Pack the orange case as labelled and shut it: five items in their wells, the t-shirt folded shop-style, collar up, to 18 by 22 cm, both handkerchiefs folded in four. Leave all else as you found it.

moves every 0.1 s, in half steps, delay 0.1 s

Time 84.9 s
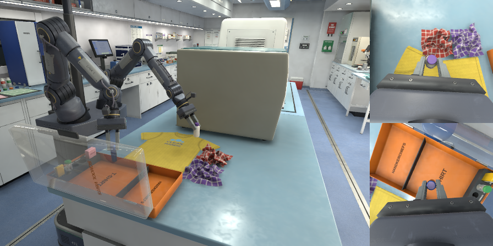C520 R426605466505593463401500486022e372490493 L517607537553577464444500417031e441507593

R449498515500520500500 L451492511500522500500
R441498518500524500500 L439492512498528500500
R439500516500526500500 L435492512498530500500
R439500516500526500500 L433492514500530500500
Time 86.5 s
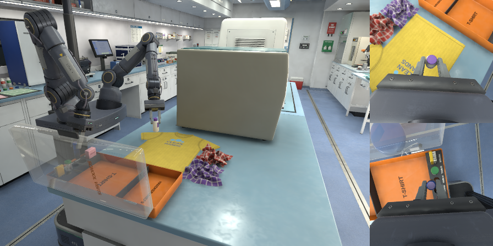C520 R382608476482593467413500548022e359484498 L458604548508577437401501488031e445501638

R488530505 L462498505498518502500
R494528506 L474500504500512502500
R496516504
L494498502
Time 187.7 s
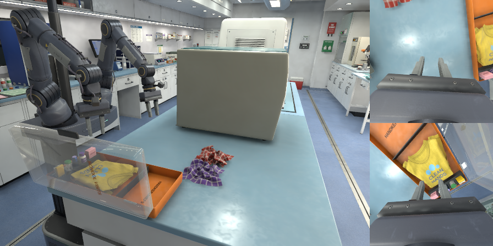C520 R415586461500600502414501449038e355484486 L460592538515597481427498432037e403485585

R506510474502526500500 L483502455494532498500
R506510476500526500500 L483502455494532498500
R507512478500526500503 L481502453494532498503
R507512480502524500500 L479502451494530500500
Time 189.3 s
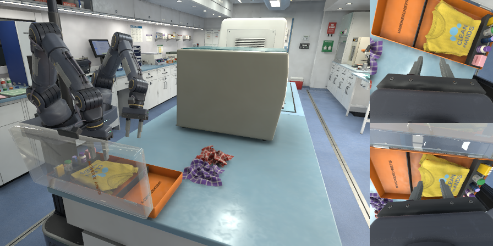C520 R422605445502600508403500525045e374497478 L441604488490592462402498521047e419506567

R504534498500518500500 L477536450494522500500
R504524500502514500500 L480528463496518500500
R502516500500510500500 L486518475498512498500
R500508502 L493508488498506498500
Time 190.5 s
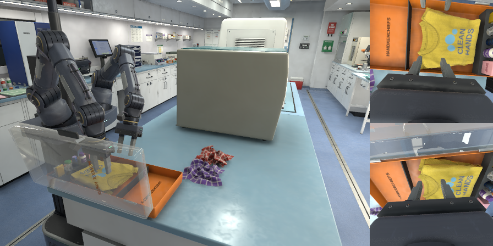C520 R423618444503600508407500538048e381504475 L436617477484591461407500538047e423519559

R498566506500500498500 L498568506
R496562504 L498562504
R496548504 L496550504
R498528504 L498530504
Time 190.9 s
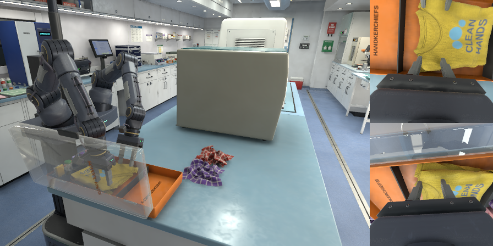C520 R422633445503600508407500538048e385512471 L436632477483590461407500538047e426527557

R500512504 L500512504
R498502502
hold
hold
L498500502
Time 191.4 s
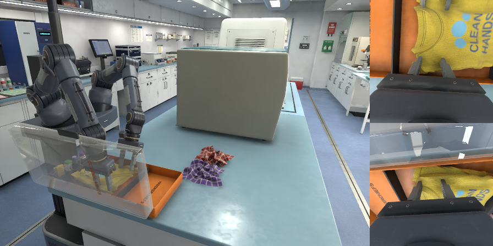C520 R422635445504600508407500538048e385513471 L436634478484590460407500538047e427529556

R500500502
R500502502 L498502502
L498502500
L498502500
R498502504
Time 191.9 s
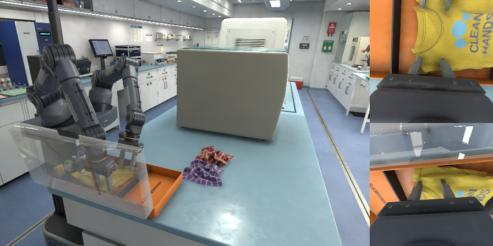C520 R422635445504600508407500538048e386513471 L435635477483590461407500538047e427529556

R498502504500500500493 L500500502500500500493
L500502502
R500502502 L498502502
L498502502
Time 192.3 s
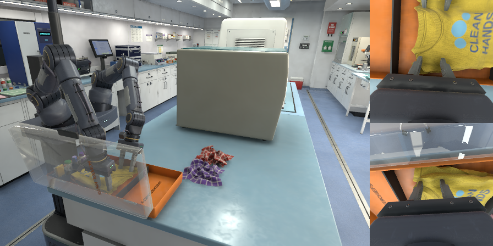C520 R422636445504600508407500538041e386513471 L435635477483590461407499538040e427529556

hold
R500502502 L500502500
R500502502500500500494 L500502500500500498494
hold
R500502502500500500493 L500502502500500500494
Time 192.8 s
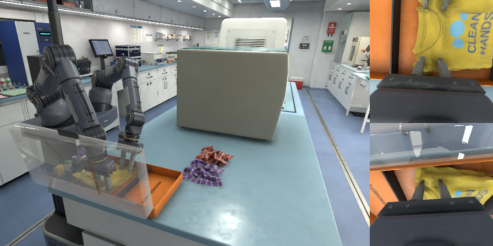C520 R422636445503600508407500538035e386514471 L435635477484591461407500538035e426530555

hold
R500504502500500498494 L500504502500500500493
hold
R498502502500500500493 L500504502500500498494
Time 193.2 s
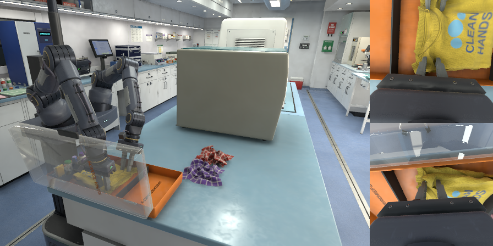C520 R422636445504600509407500538024e386514470 L435635477483590461408499538022e427530556

hold
R500504502498500500493 L500502504500500500493
R500502502 L500504504
R498502504500500500495 L500504502500500498496
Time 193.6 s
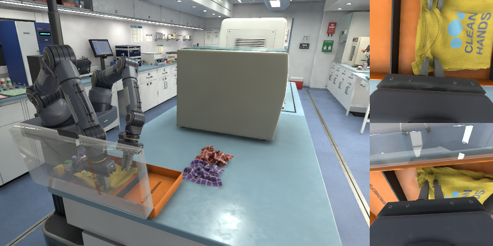C520 R422636445504600508407500538009e386514471 L435635477483590461408499538008e427530556

hold
R498504502
L500504504500500500500
hold
R498502502
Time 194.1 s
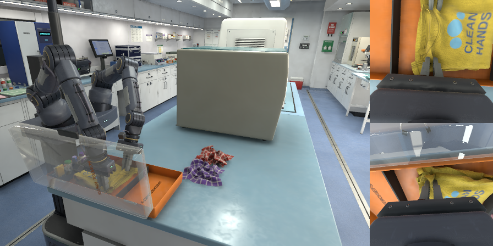C520 R422636445504600508407500538009e386514471 L435635477483590461407500538008e426530555

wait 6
R498504502
hold
hold
R498502502
hold
hold
hold
hold
R498504502
hold
hold
R498502502
hold
hold
hold
hold
R498504502
hold
hold
R498502502
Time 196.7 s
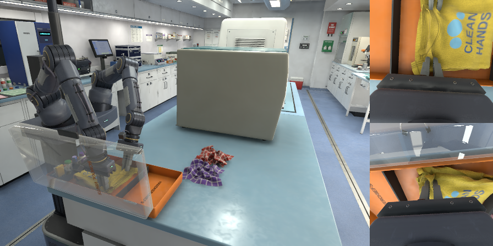C520 R422636445504600508407500538009e386514471 L435635477483590461407499538008e426530555

hold
L498506502
L500504502
R498504502 L500504504
hold
hold
hold
hold
R498502502
hold
hold
R498504502
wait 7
R498502502
hold
hold
R498504502
hold
hold
hold
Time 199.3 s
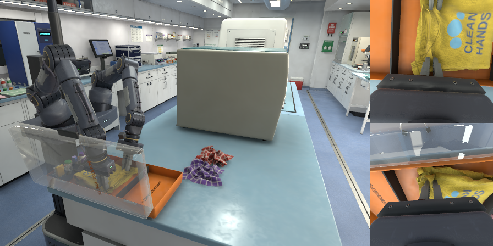C520 R422636445504600508407500538009e386514471 L435635477483590461407500538008e426530555

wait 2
R498500502 L500502504
R496482504 L498484506
R494460504 L497460508
R492434505 L495430510
R489414507498502500500 L491410511500500498500
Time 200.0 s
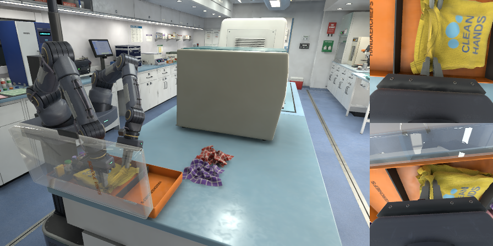C520 R421628445504600508407500538008e383508473 L435628478484591461407500538007e425523558

R487406511 L487404513
R485410513 L485410513
R487432511 L487434511
R491458507 L491460507
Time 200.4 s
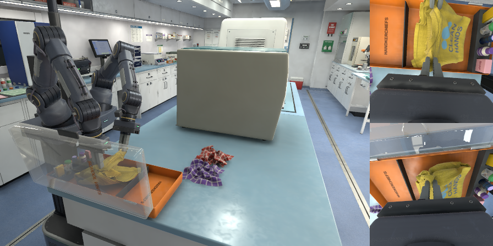C520 R418609447504600508408501539008e374496479 L432609480484591461407500538007e420510564

R498480506 L496482504
L498492502
hold
R498500502
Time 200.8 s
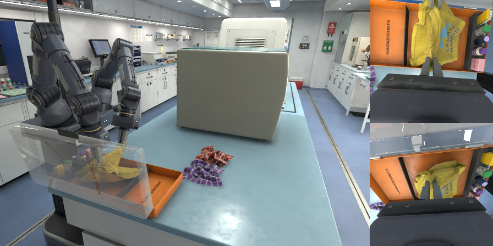C520 R418608448504600508408500539008e373495480 L432607480484591461407500538007e420509564

hold
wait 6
R504518498 L502518498
R508540497500498500500 L508540495
R512564493 L513562491
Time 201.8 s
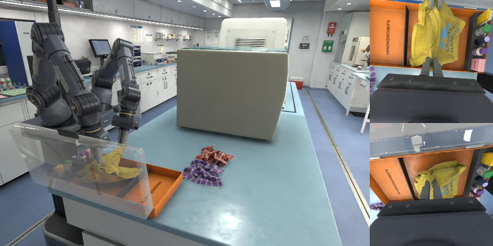C520 R419611447503600508408500538008e376498478 L432610480484591461407500538007e421512562

R514576493 L513576491
R510584495 L509586493498500500500
R506580496 L506580494
R502562498 L504562498
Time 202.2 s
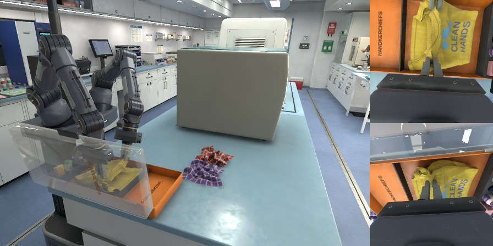C520 R422628445503600508407500538008e384509473 L435627477484591461408500538007e426525557

R500538500500500500506 L502538500
R500516502 L498516502
R500504502
hold
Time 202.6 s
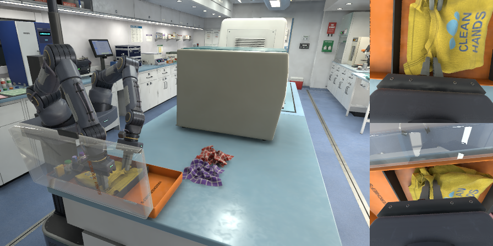C520 R422635445503600508407499538013e386513471 L435634477484590460408500538007e427529556

R500502502498500500508
hold
R498500504500500500508
hold
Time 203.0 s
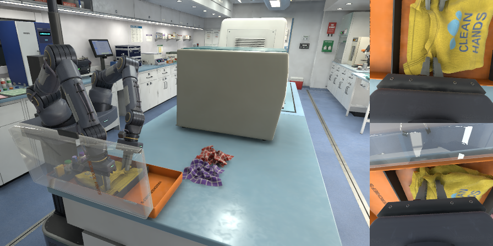C520 R422635445503600508407500538029e386513471 L435634477484590461407500538007e427529556

R496500504500500500508
hold
R498500504500500500509
hold
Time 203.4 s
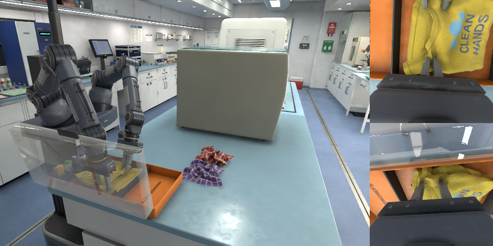C520 R422635445503600508407500538046e386513471 L435634477484590461407500538007e427529556

R498500504500500500504
hold
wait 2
R498498504
R498488504
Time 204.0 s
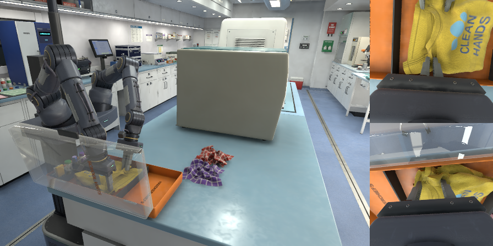C520 R422635445503600508407500538050e386513471 L435634477484590461407500538007e427529556

R498478504500500500490
R500474502500500500490
R502478500500500500482
R502486500
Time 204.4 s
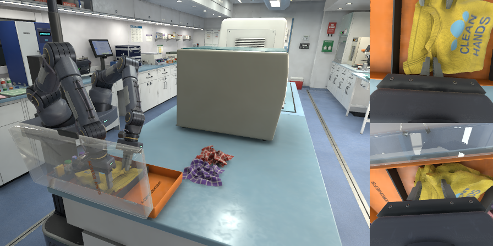C520 R423631445503600508407500538040e385511473 L435634477484590461407500538007e427529556

hold
hold
hold
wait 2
R479498511
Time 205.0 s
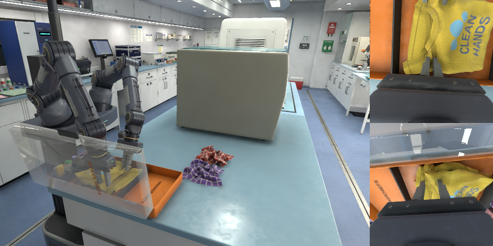C520 R423631444503600508407500538032e385510473 L435634477484590461407500538007e427529556

R463500518500500498500
R469514516
R483530509
R496522504
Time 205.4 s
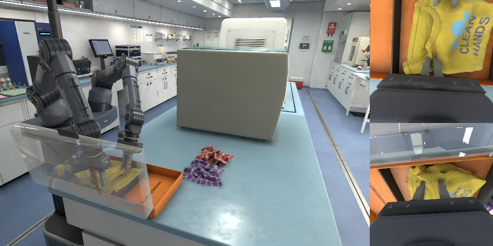C520 R417634447504600508407500538032e383510471 L435634477484590461407500538007e427529556

R498508504
hold
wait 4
R500502502
R500502502498500500493
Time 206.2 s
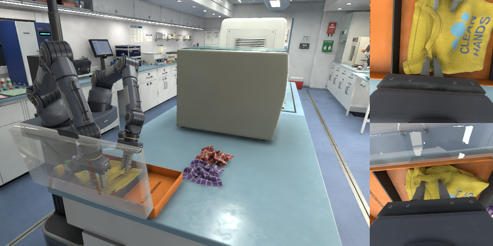C520 R417635447504600508407500538032e384510471 L435634477484590461407500538007e427529556

hold
R498500504500500500500
R498500504500500500504
R500502502
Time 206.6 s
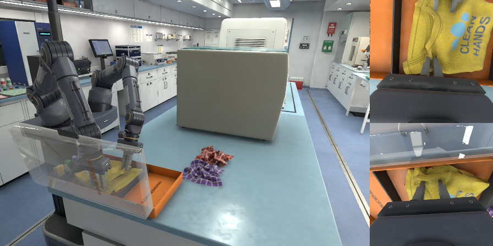C520 R417635447503600508407500538028e384510471 L435634477484590461407500538007e427529556

hold
R500500502500500500495
hold
hold
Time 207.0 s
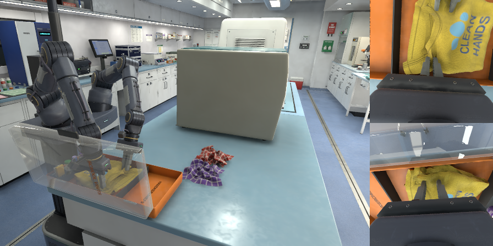C520 R417635447503600508407500538026e384511471 L435634477484590461407500538007e427529556

R500502502
hold
hold
R500500502500500498494
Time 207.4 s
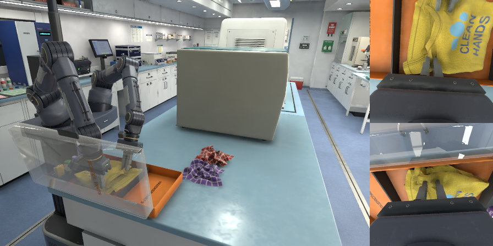C520 R417635447503600508407500538021e384511471 L435634477484590461407500538007e427529556

hold
R500502504500500500494
hold
R498502504500500500496
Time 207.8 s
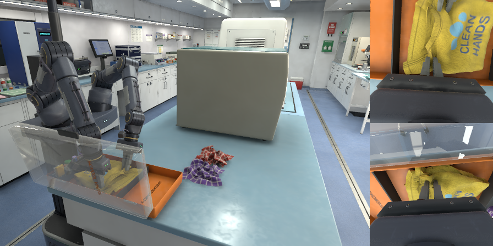C520 R417635447503600508407500538011e384511471 L435634477484590461407500538007e427529556

R498500502
hold
hold
hold
R498502504
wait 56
R498500504 L500496502
R498484504 L498482504
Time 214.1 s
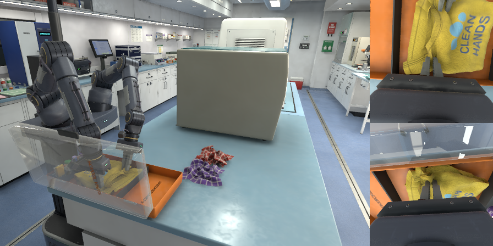C520 R417635447504600508407500538007e384510471 L435634477484590461407500538007e427529556

R496464506 L496462506
R491442507 L491440507e481456509
R491424507 L491424507e477446513
R491418507 L491420507e481448519
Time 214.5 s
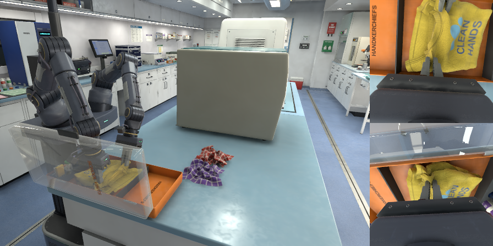C520 R416626448504600508407500538007e379502475 L434625477484590460407500538007e423520559

R491424507 L491424507
R493440508 L493440508
R496464506 L496464506
R496482502 L496484504
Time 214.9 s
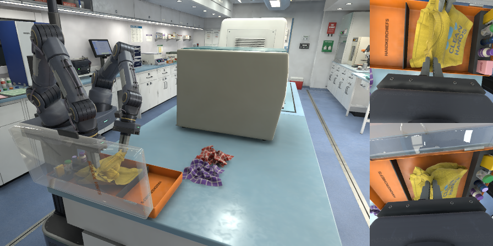C520 R415612449504600508407500538007e373495480 L433611479484590460407500538007e420512562

L498494502
hold
R500498504
hold
